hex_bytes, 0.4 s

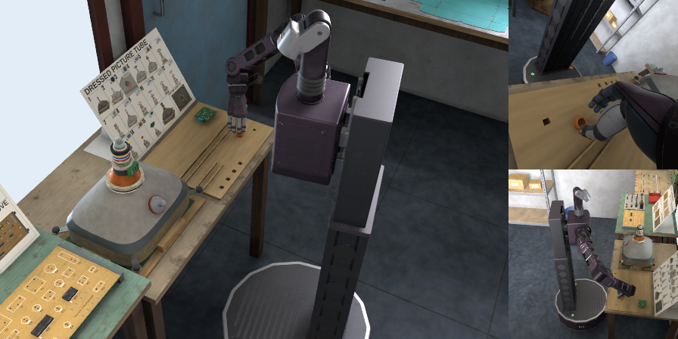R 0 1313 1560, 0 100 0, 6 0 -100, 33, tips 13 17 105, 18 62 105, 3 63 106, -11 63 102, -23 64 92. Base. Camera 2067, 2 70 72, 100 -3 0

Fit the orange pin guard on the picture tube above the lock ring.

7F67F97FC800800800950800800800800800800800800800800800800800800800800800800
